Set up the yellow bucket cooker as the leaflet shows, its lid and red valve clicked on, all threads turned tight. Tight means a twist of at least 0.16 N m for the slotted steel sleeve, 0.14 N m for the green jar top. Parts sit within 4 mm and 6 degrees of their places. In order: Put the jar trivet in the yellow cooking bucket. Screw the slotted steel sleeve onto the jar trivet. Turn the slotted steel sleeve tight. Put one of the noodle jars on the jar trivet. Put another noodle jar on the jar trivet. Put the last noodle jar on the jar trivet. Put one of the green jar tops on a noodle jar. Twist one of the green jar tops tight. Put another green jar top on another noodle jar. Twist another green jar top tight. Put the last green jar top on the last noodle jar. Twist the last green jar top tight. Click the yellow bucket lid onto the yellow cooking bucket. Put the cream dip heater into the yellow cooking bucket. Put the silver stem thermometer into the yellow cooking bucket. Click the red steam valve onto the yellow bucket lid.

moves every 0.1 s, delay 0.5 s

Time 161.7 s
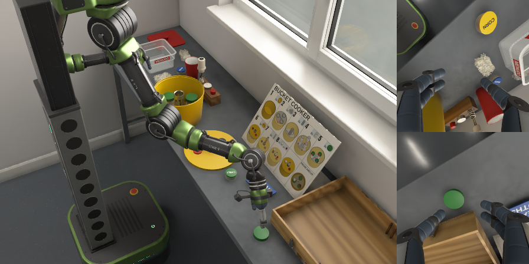C543 R553817477510600500482502598065t500459646i512540647m488541647e467749531 L432809691527594522522471593065t500541645i512460647m488460647e336747625

hold
hold
R498508500t500496500i500504500m500504500
R497518501t500494500i500506500m500505500
R497526501t500495500m500505500
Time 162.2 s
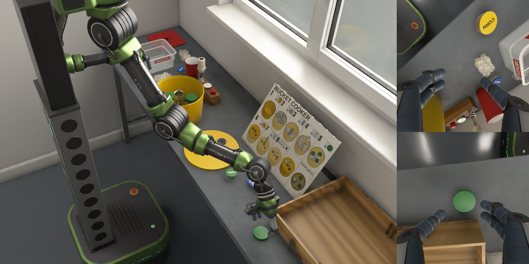C543 R555821471499600500454500589065t500459646i512540647m488541647e473745526 L432809691527594522522471593065t500541645i512460647m488460647e336747625

R497528501
R498524500
R499518500
R499510500
hold
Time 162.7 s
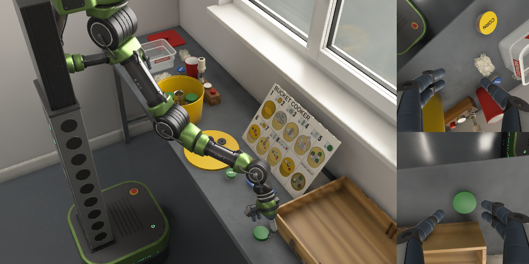C543 R555824471499600500453500588070t500456646i512543647m488543647e473745525 L432809691527594523522471593065t500541645i512460647m488460647e336747625

hold
hold
hold
hold
R499499501
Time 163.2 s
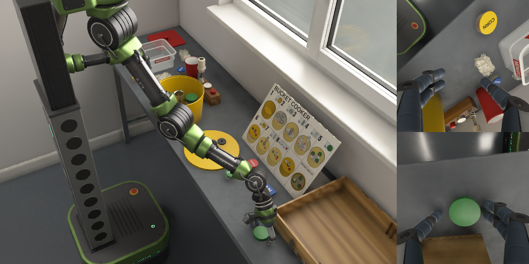C543 R555834471499600500453500588075t500453646i512546647m488546647e477742523 L432809691527594523522471593065t500541645i512460647m488460647e336747625

R498499502
hold
hold
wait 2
Rt500508500i500492500m500492500
Rt500512500i500489500m500488500
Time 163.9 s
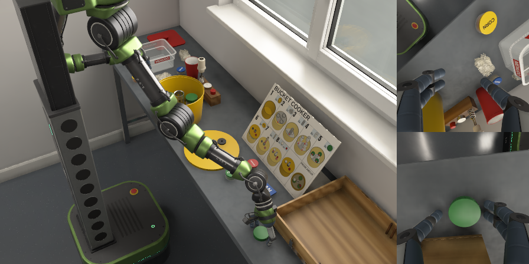C543 R554834471499600500453500588075t500453646i512546647m488546647e477742523 L432809691527594523522471593065t500541645i512460647m488460647e336747625

Rt500512500i500488500m500488500
Rt500511500i500488500m500489500
Rt500508499i500494499m500494499
Rt500516496i500489498m500488498
Rt500523493i500484496m500483496
hold
R499494501t500522494i500481496m500481496
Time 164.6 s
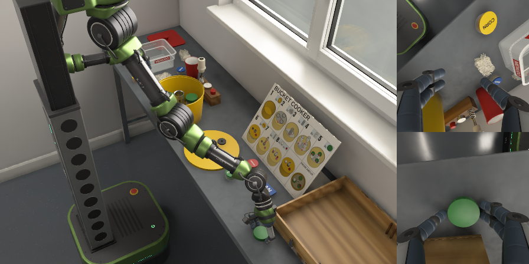C543 R554834472499600500453500588056t500463646i512537647m488537647e477742524 L432809691527594523522471593065t500541645i512460647m488460647e336747625

R499485502500498500500t500521494
R495477509499495500500
R489473520499491500500
R481472535499488500500
R475472547499487500500
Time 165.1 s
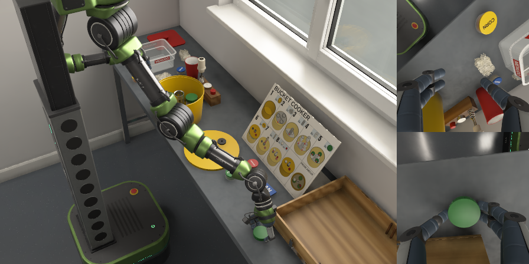C543 R554834472499600500453500588049t500468645i512534647m488534647e477742524 L432809691527594523522471593065t500541645i512460647m488460647e336747625

R471474554500487500500
R469477558500488500500
R468479559500488500500
R468480559500489501500
R468480559500489501500
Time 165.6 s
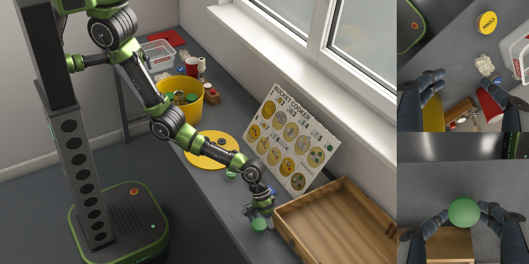C543 R552825477499600499446501584049t500468645i512534647m488534647e467749530 L432809691527594523522471593065t500541645i512460647m488460647e336747625

R468481559501489501500
R467481559501488501500
R467482559501488501500
R467482559501488501500
R468482559501488500500
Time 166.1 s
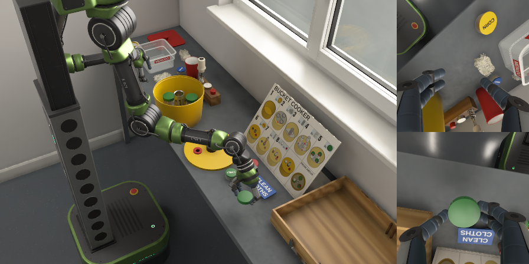C543 R539815502500600498431502572049t500468645i512534647m488534647e445757543 L432809691527594523522471593065t500541645i512460647m488460647e336747626

R468482559501488501500
R467482559501488501500
R467483559501487501500
R467483559501487501500
R468483559501487501500
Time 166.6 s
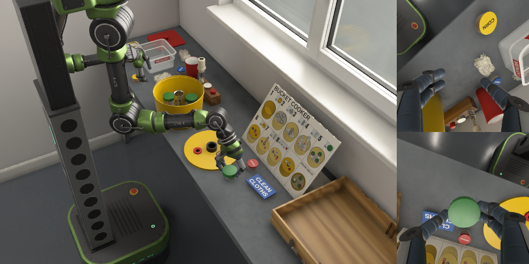C543 R526807528499600498419501559049t500468645i512534647m488534647e427758548 L432809691527594523522471593065t500541645i512460647m488460647e336747626

R468483559501487501500
R467484559501487501500
R467485559501487501500
R467487559501487501500
R467488560502487500500
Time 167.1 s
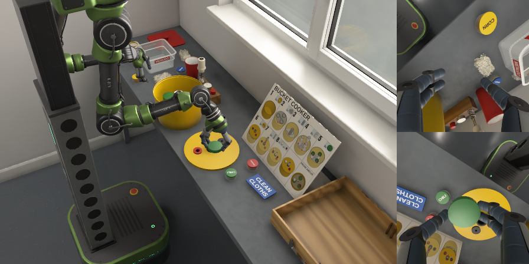C543 R512799554499600497410500543049t500468645i512534647m488534647e414757544 L432809691527594522522471593065t500541645i512460647m488460647e336747626

R466489560502487500500
R465490561501488501500
R465492561501487501500
R465494561501487501500
R465498559501486500500
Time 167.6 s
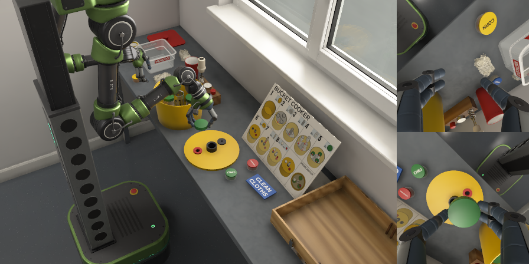C543 R499792580499600497403500524049t500468645i512534647m488534647e414756537 L432809691527594522522471593065t500541645i512460647m488460647e336747626

R466502558501485500500
R470508549501484500500
R478514536501485501500
R487519521501488501500
R494522510
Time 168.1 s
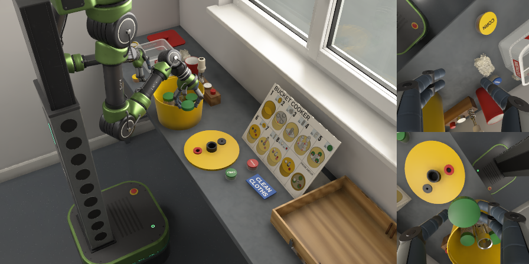C543 R484788606499600498400499505049t500468645i512534647m488534647e424758538 L432809691527594522522471593065t500541645i512460647m488460647e336747626

R498520503501497500500
hold
hold
hold
hold
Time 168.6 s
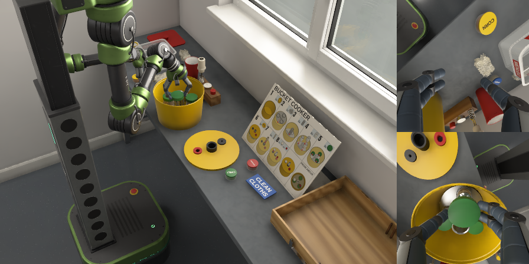C543 R473792625500600498401499483049t500468645i512534647m488534647e429758545 L432809691527594522522471593065t500541645i512460647m488460647e336747626

hold
hold
R500500499
R500501499
hold
R500500499
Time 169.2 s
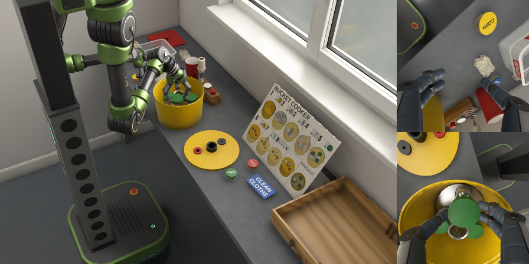C543 R473797626500600499402499481049t500468645i512534647m488534647e428758543 L432809691527594522522471593065t500541645i512460647m488460647e336747625

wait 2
R500511499499500501500
R500523498498499502500
R500533498498499502500
R500535499
R500530499
R500522499500503500500
R500512498500516500500
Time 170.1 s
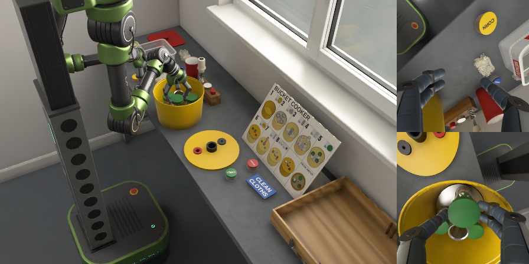C543 R473798626499600499402499481049t500468645i512534647m488534647e428758543 L432809691527594522522471593065t500541645i512460647m488460647e336747625

R499505499500532500500
R499503498500543500500
R499503498500545500500
R499502499500533500500
R499502499
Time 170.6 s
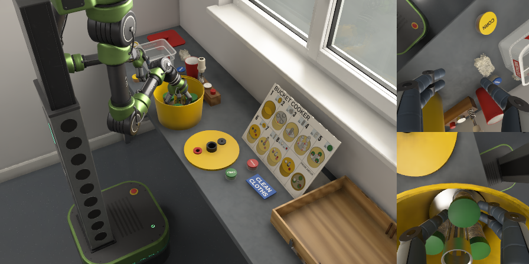C543 R473811626497600497402497481049t500468645i512534647m488534647e428758543 L432809691527594522522471593065t500541645i512460647m488460647e336747625

hold
hold
Rt500520495i500480495m500480495
Rt500515497i500485497m500485497
Rt500505499i500495499m500495499
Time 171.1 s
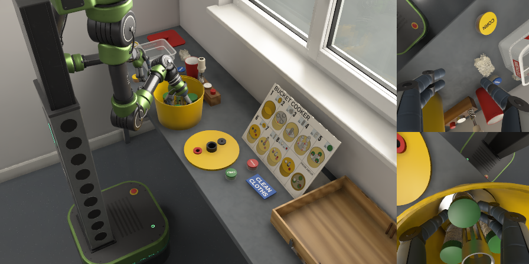C543 R473812625496600499406497533048t500468645i512534647m488534647e431758550 L432809691527594522522471593065t500541645i512460647m488460647e336747625

Rt500499500i500501500m500501500
Rt500498500i500502500m500502500
Rt500498500i500503500m500503500
Rt500497500i500504500m500504500
Rt500495500i500504500m500504500
Ri500502500m500502500
Rt500497501
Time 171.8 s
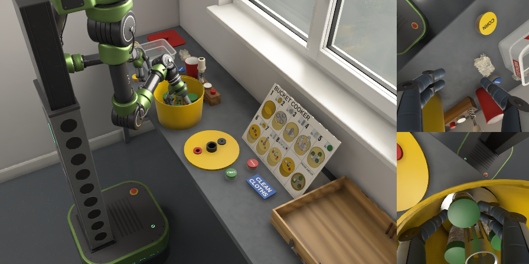C543 R473812625496600499407497538051t500466645i512535647m488534646e431758551 L432809691527594522522471593065t500541645i512460647m488460647e336747625

hold
R500499499
R500494499
R500489499
R500485500
